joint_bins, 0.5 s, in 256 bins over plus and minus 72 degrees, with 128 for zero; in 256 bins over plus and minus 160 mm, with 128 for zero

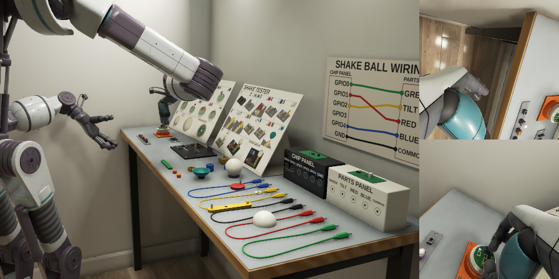R joints 46 50 -52 96 55 -45 7, 702 -228 56, 6 7 -100, 85 52 8, 6, tips 24 39 134, 26 76 136, 9 55 85. L joints 21 18 -21 96 63 -75 99, 582 -16 33, -6 -99 -10, -24 -9 97, 119, tips 22 14 152, 30 -130 154, 6 -130 154. Torso joints 555. Base. Camera -1018 -940 424, 94 27 -23, 27 -96 0

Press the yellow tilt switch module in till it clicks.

125 128 129 127 128 141 121 14 128 130 128 128 128 128 127 128 132 128 128 128 128 128 128 128 255 128 128 128 128 128 128 128 128 128 128 128 128 128
